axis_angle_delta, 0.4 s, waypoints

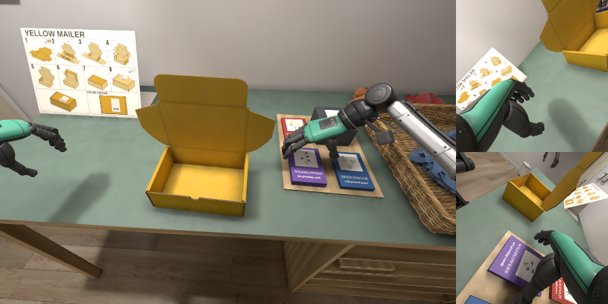R 518 -234 874, 0 1 -100, 11 99 1, 96, tips 15 -21 118, 21 114 119, 4 115 121, -12 115 117, -28 112 96. L 440 424 960, 14 -6 -99, -89 44 -15, 60, tips 15 -9 124, 21 -84 125, 4 -84 125, -13 -85 121, -27 -87 109. Base. Head 0 41. Camera 128 0 1319, 68 0 -73, 0 -100 0

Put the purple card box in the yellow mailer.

right position: 0.1 0.0 -3.2; rotation: -0.45 -0.85 -0.29 0.2; thumb: 0.0 0.0 0.0; index: 0.0 0.0 0.0; middle: 0.0 0.0 0.0; ring: 0.0 0.1 0.0; little: 0.0 0.0 0.0
left position: 0.0 0.0 0.0; gripper: 6.0; thumb: 0.0 0.0 0.0; middle: 0.0 -0.1 0.0; ring: 0.0 0.0 0.0; little: 0.0 0.0 0.0
